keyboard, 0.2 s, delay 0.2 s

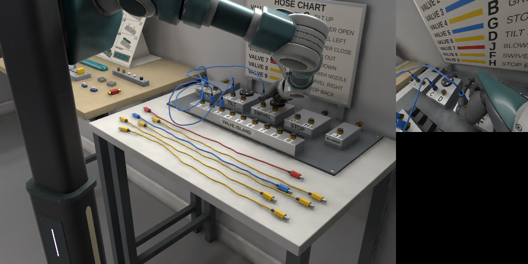R 200 526 1247, -64 63 43, 56 1 83, 2, tips 17 34 106, 18 58 108, 7 45 62, -10 43 55, -22 42 51. Base. Camera 600, -1 46 89, 100 2 0

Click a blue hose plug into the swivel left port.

> a1 f5 x2 index 0 -1 -1
